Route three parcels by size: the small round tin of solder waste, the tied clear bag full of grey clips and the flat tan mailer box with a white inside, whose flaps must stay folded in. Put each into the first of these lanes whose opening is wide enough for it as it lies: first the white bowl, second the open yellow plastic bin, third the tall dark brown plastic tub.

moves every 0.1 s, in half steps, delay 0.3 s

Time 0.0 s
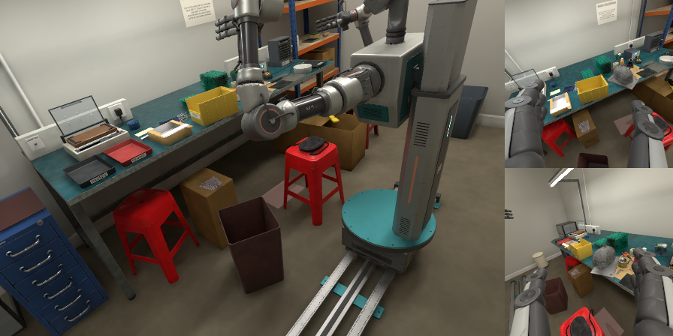C531 R586554681402514484485509598126t500425645i523574647m500574647r477574647e662624669 L481527532454532582588525540126t500576645i523426647m500426647r477426647e494578441

hold
B500499504
B500497515
B500494529
B500491543
B500489554
B499487563
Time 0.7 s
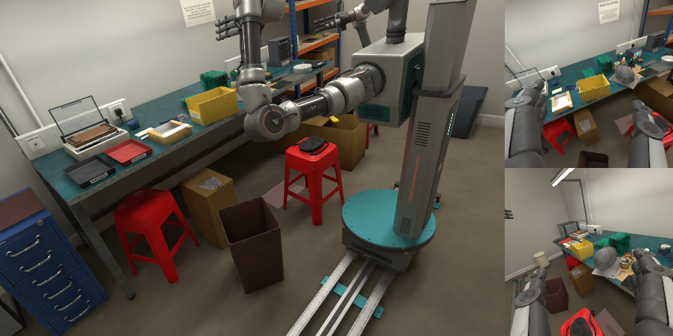C531 R582554681403514481482509598126t500425645i523574647m500574647r477574647e660624670 L482527528451532581587525543126t500576645i523426647m500426647r477426647e496578439

B498486568
B498485571
B497486570
B496487566
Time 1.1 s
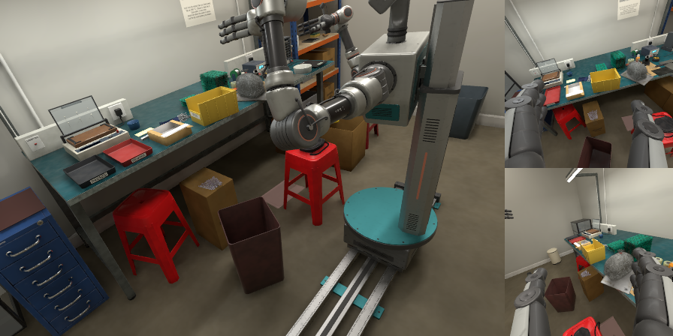C531 R559554673408514464465509593126t500425645i523574647m500574647r477574647e640623676 L487527506438532571578525557126t500576645i523426647m500426647r477426647e515578422

B496488560
B496490550
B497493538
B498496524
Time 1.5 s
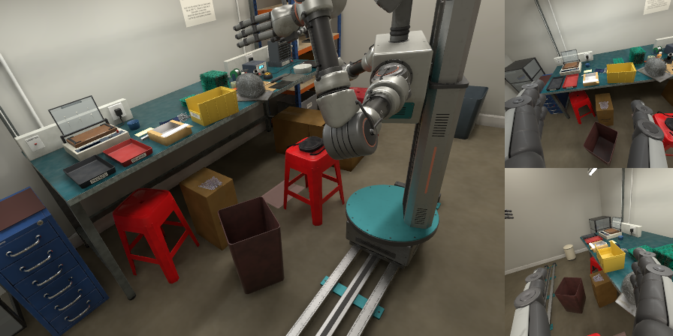C531 R536554659417514445446509584126t500425645i523574647m500574647r477574647e613623679 L500527480424532557564525572126t500576645i523426647m500426647r477426647e546578404

B499498511
hold
hold
hold
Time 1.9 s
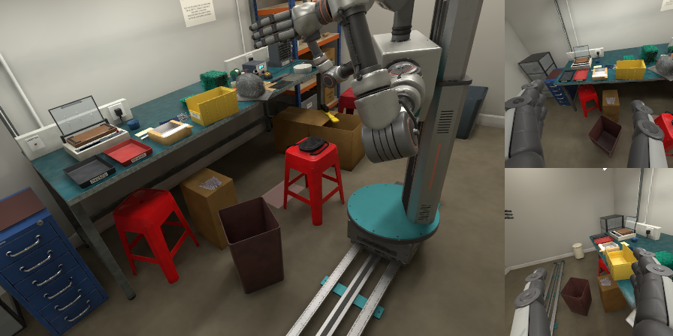C531 R526554650423514437438509578126t500425645i523574647m500574647r477574647e598623678 L509527468419532548557525579126t500576645i523426647m500426647r477426647e565578396

hold
R493510515504504493500t500502500i500498500m500498500r500498500
R483520534507510485500t500507500i500492500m500492500r500492500
R478530550509514482500t500512500i500488500m500488500r500488500
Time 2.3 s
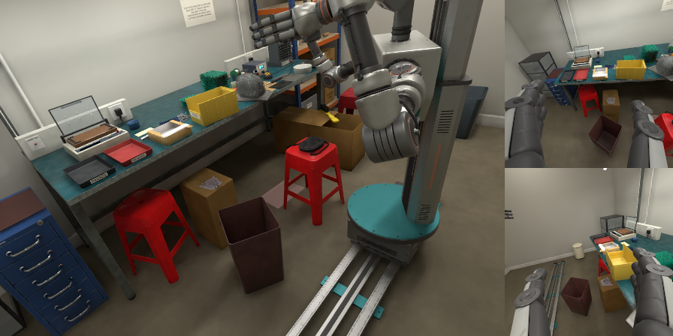C531 R526554650423514437438509578126t500425645i523574647m500574647r477574647e598624678 L509527468419532548557525579126t500576645i523426647m500426647r477426647e566578396

R475536560512516477500t500511500i500489500m500489500r500489500
R470540564512518472500t500509499i500490499m500490499r500490499
R469540565512518472500t500507499i500489499m500489499r500489499
R469540565514518473500t500506500i500489500m500489500r500489500e506460520
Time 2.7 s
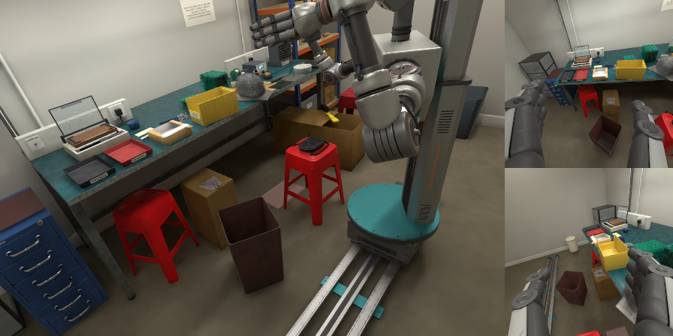C531 R522559659421526444445511583113t500433646i523564647m500564647r477564647e600620681 L509527468419532548557525579126t500576645i523426647m500426647r477426647e566578396

R469540565514520473500t500506500i500495500m500495500r500495500e502464515
R469540565514520473500t500507500i500494500m500494500r500494500e497462512
R469542565515518472500t500509500i500495500m500495500r500495500
R469540565515518472500t500505500i500499500m500499500r500499500
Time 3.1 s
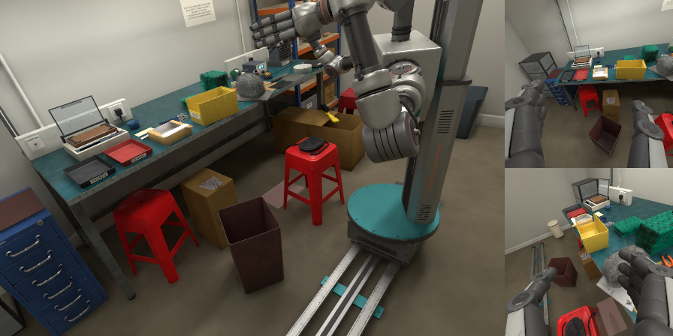C531 R515569674422547458459513590092t500441645i523551647m500551647r477551647e604612687 L509527468419532548557525579126t500576645i523426647m500426647r477426647e566578396

R467540564514520473500t500506500i500495500m500495500r500495500
R467540564514520473500t500499500i500499500m500499500r500499500
R466540566516520475500t500503500
R466542566516520475500t500507500i500496500m500496500r500496500
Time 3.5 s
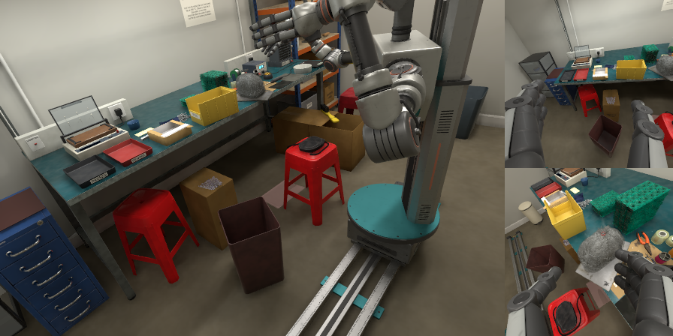C531 R508578689430567474475511596082t500448645i523548647m500548647r477548647e602603689 L509527468419532548557525579126t500576645i523426647m500426647r477426647e566578396

R465544563514518473500t500518499i500491500m500491500r500491500
R461552556513514480500t500501500i500499500m500499500r500499500
R457558546510510487500t500498499i500503500m500503500r500503500
R461554532
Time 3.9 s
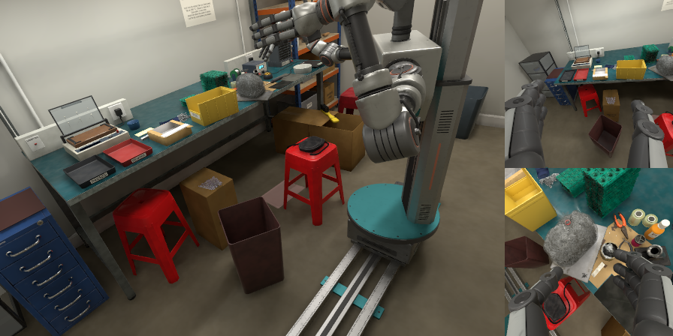C531 R502587702441580489489505599077t500450645i523545647m500545647r477545647e597594688 L509527468419532548557525579126t500576645i523426647m500426647r477426647e566578396

R471542520
R483524508t500498500
Ri500501500m500501500r500501500
hold
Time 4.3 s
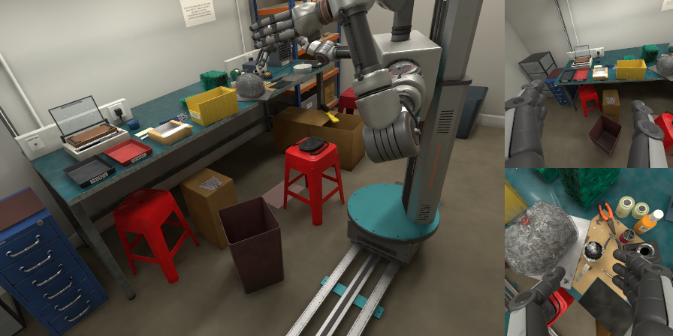C531 R494599713450587498496500600072t500454645i523544647m500544647r477544647e590589685 L509527468419532548557525579126t500576645i523426647m500426647r477426647e566578396

R501498498500500500500
hold
R497502501
R492520502
R483542504e487520490
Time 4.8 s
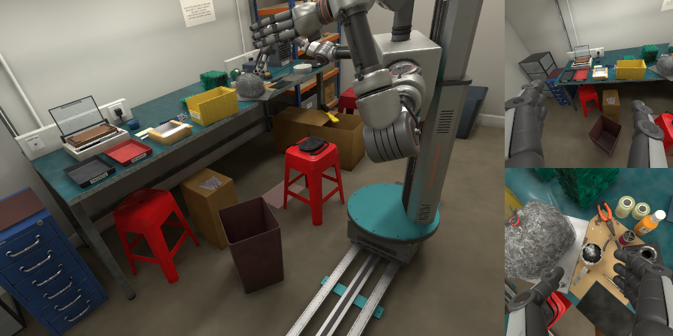C531 R492602714450587498496500600076t500452645i523546647m500546647r477546647e589590684 L509527468419532548557525579126t500576645i523426647m500426647r477426647e566578396

R478560505
R475568503t500503500i500497500m500497500r500497500
R476564501500502500500t500509500i500492500m500492500r500492500
R479558499t500512500i500488500m500488500r500488500
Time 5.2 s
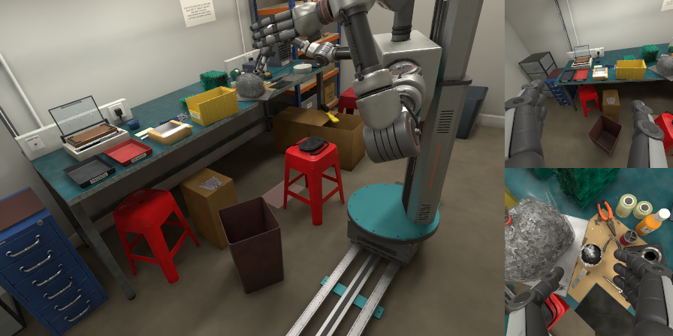C531 R491606715450587498496500600076t500452645i523546647m500546647r477546647e587592683 L509527468419532548557525579126t500576645i523426647m500426647r477426647e566578396

R481548500t500512500i500488500m500488500r500488500
R486540500t500512500i500488500m500488500r500488500
R491524499t500512500i500488500m500501500r500488500
Rt500501500i500492500m500499500r500492500
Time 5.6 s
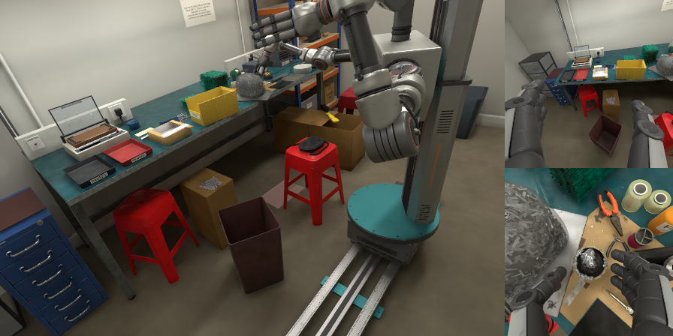C531 R485620715450587498497500600064t500458645i523539647m500539647r477539647e585596681 L509527468419532548557525579126t500576645i523426647m500426647r477426647e566578396

Rt500507498i500498499m500494499r500500499
Rt500515496i500494498m500489498r500497498
Rt500521495i500491498m500487498r500494498
R500504500t500520495i500491498
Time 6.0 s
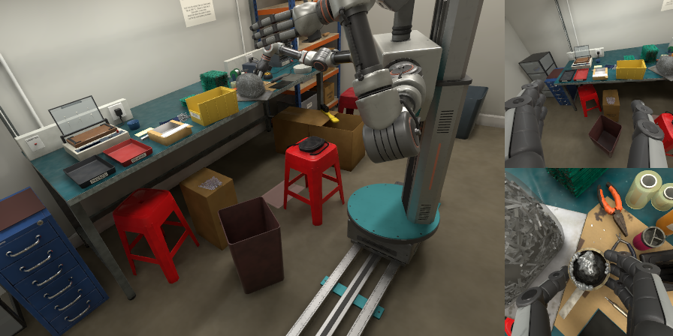C531 R483625715450587498497500600055t500464646i523531647m500536647r477528647e584597680 L509527468419532548557525579126t500576645i523426647m500426647r477426647e566578396

Rt500520495i500489498m500486498r500492499
hold
hold
hold
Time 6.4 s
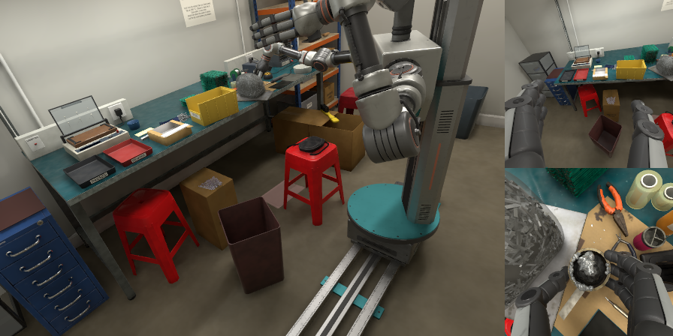C531 R483626715450587499497500600052t500465645i523531646m500535647r477528646e584598680 L509527468419532548557525579126t500576645i523426647m500426647r477426647e566578396

hold
hold
hold
R504478500
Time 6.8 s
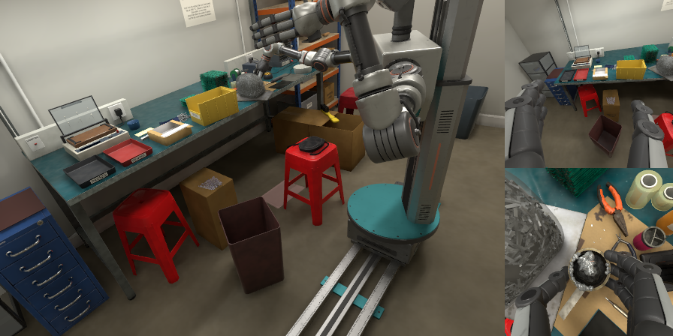C531 R483626715450586499497500600052t500465645i523531646m500535647r477528646e584598680 L509527468419532548557525579126t500576645i523426647m500426647r477426647e566578396

R511450502
R517426503
R525416506500502500500
R539426520500512500500
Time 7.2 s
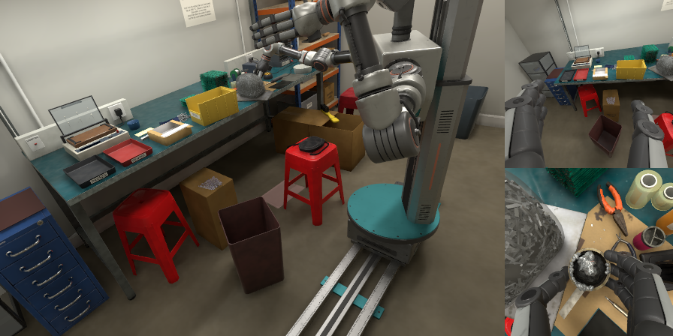C531 R484625715450587499497500600052t500465645i523531646m500535647r477528646e584597680 L509527468419532548557525579126t500576645i523426647m500426647r477426647e566578396

R556444539500522500500
R569466555500530500500e548506530
R576484564498534499500
R576494566500536500500
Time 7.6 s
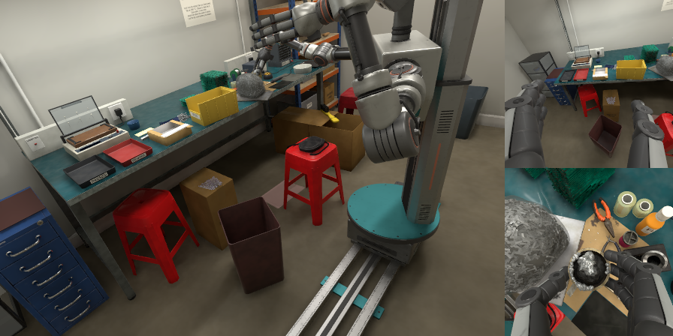C531 R489608718450587501501500600052t500465645i523531646m500535647r477528646e587591683 L509527468419532548557525579126t500576645i523426647m500426647r477426647e566578396

R577496565500536500500
R577494565500536500500
R576492566500536500500
R576494566500536500500
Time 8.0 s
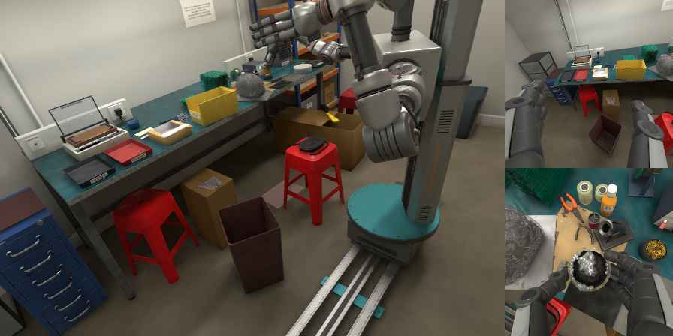C531 R504603729452587511523500597052t500465645i523531646m500535647r477528646e599592690 L509527468419532548557525579126t500576645i523426647m500426647r477426647e566578396

R576494564500536500500
R576494564500538500500e536494513
R576492566501538498500
R576494566501536498500
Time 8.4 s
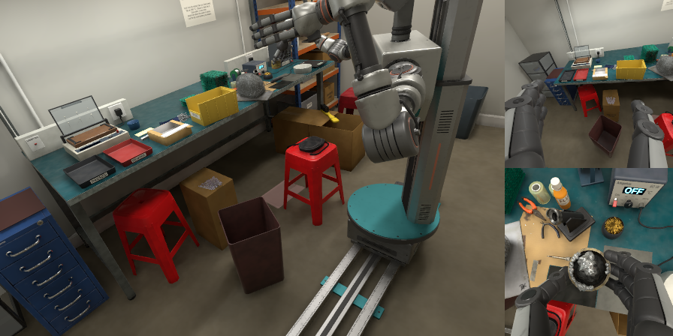C531 R523602746457586526552500585052t500465645i523531646m500535647r477528646e612592695 L509527468419532548557525579126t500576645i523426647m500426647r477426647e566578396

R576494566500536500500
R576494566500536500500
R575492565500536500500
R573492564501536498500
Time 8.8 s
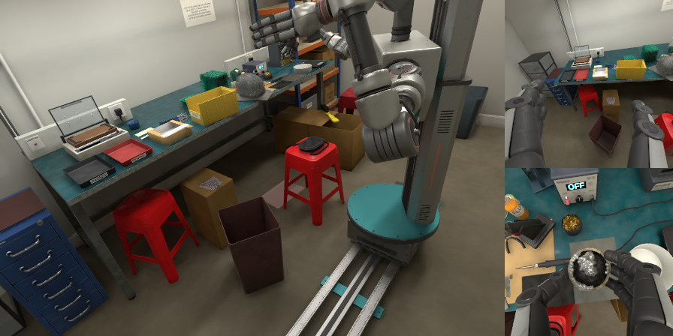C531 R538601759465587536572500570052t500465645i523531646m500535647r477528646e621590697 L509527468419532548557525579126t500576645i523426647m500426647r477426647e566578396

R571494561501534498500
R558496548501528498500
R542496535501520498500
R520496517503512499500
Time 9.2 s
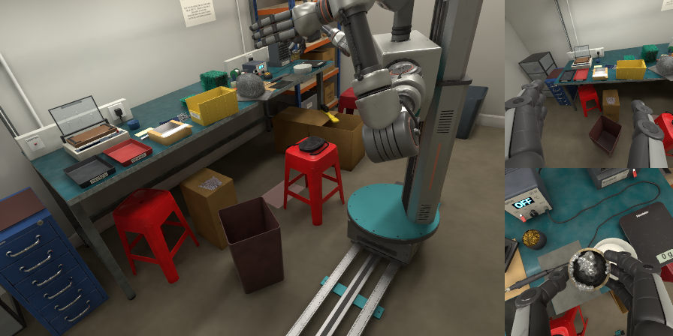C531 R558600776478587544590500544052t500465645i523531647m500535647r477528646e626586699 L509527468419532548557525579126t500576645i523426647m500426647r477426647e566578396

R504498505
R500498500500500500500
hold
hold
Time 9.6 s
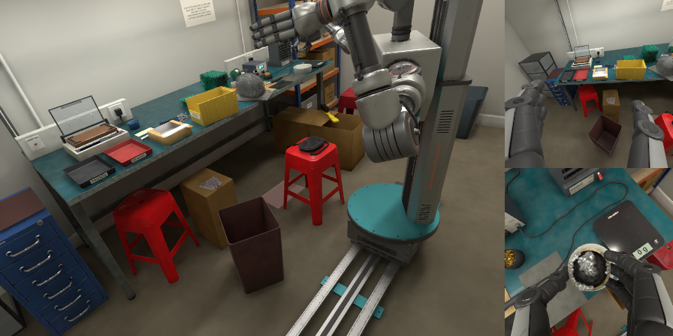C531 R568599784486587548596500529052t500465645i523531647m500535647r477528646e627583699 L509527468419532548557525579126t500576645i523426647m500426647r477426647e566578396

R498518503
R496542507502500501500
R496560510
R499568509
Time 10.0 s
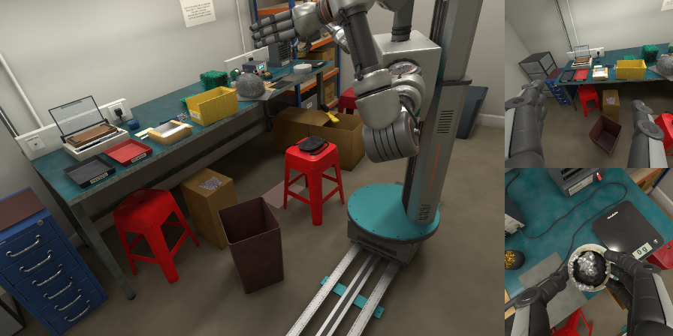C531 R568599784486587547596500529052t500465645i523531647m500535647r477528646e626583699 L509527468419532548557525579126t500576645i523426647m500426647r477426647e566578396

R499566506
R499560502e508528498
R500544500
R501532498
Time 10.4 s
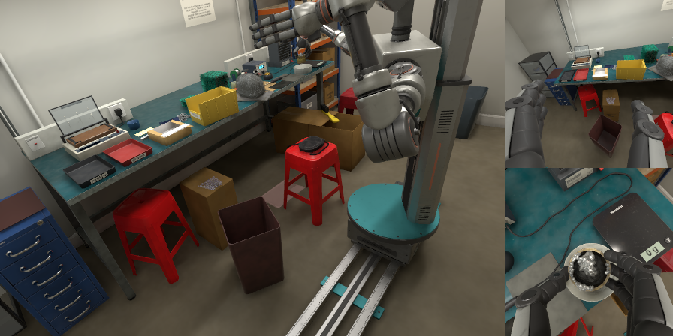C531 R567612786486586548596500529052t500465645i523531647m500535647r477528646e629587699 L509527468419532548557525578126t500576645i523426647m500426647r477426647e566578396

R501522498
R500516500
R500510500
hold
